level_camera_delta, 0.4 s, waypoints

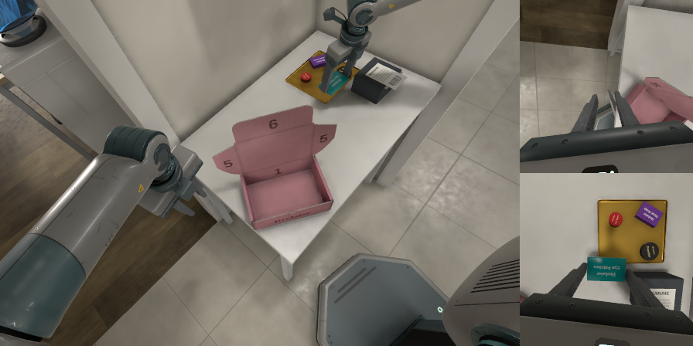R 188 640 683, -9 99 12, 79 0 61, 92. L -211 555 231, -2 99 10, 50 -8 86, 40. Base. Camera 1539, -9 88 47, 99 10 0

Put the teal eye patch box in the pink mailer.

R538478330498513499497 L500500500500500500499 B500500500
